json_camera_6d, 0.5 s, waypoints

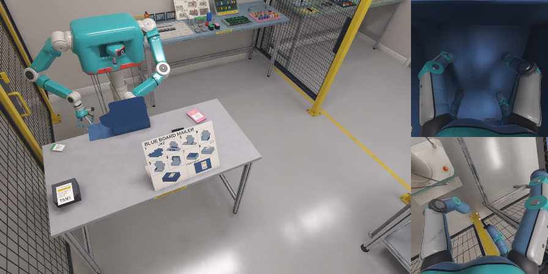R -846 -90 1906, 21 82 53, -67 52 -54, 46, tips 0 -30 111, 94 0 109, 0 30 111, -96 0 108. L -492 -102 1856, -6 67 74, 92 31 -22, 99, tips 0 56 123, 57 0 123, 0 -56 123, -58 0 123. Base. Camera 2185, 5 -68 -74
{"right": {"position": [-0.846, -0.090, 1.906], "rotation": [0.717, 0.246, -0.653, -0.667, 0.516, -0.537], "gripper": 0.046, "thumb": [0.000, -0.030, 0.111], "index": [0.094, 0.000, 0.109], "middle": [0.000, 0.030, 0.111], "ring": [-0.096, 0.000, 0.108]}, "left": {"position": [-0.492, -0.102, 1.856], "rotation": [0.377, -0.669, 0.641, 0.925, 0.313, -0.216], "gripper": 0.099, "thumb": [0.000, 0.056, 0.123], "index": [0.057, 0.000, 0.123], "middle": [0.000, -0.056, 0.123], "ring": [-0.058, 0.000, 0.123]}, "base": [0.000, 0.000, 0.000]}

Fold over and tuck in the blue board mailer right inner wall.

{"right": {"position": [-0.805, -0.131, 1.816], "rotation": [0.805, 0.281, -0.522, -0.578, 0.569, -0.585], "gripper": 0.046, "thumb": [0.000, -0.030, 0.111], "index": [0.095, 0.000, 0.109], "middle": [0.000, 0.030, 0.111], "ring": [-0.096, 0.000, 0.108]}, "left": {"position": [-0.492, -0.098, 1.866], "rotation": [0.376, -0.673, 0.637, 0.925, 0.312, -0.216], "gripper": 0.098, "thumb": [0.000, 0.056, 0.123], "index": [0.053, 0.000, 0.124], "middle": [0.000, -0.056, 0.123], "ring": [-0.052, 0.000, 0.124]}, "base": [0.000, 0.000, 0.000]}
